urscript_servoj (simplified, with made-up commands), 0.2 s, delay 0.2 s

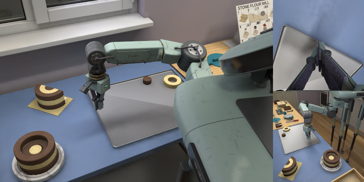R joints 6 110 -82 99 -70 94 -38, 568 362 126, 1 0 -100, 73 68 1, 0. Torso joints 568. Base. Camera -283 361 872, 77 -14 -62, -16 -99 2
servoj([0.0997, 1.9119, -1.4331, 1.7221, -1.2188, 1.6452, -0.6583])
rq_move(255)
set_torso([0.568])
set_base([0.000, 0.000, 0.0000])

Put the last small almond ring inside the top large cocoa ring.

servoj([0.3319, 1.8734, -1.4081, 1.7773, -1.2453, 1.6626, -0.8330])
rq_move(254)
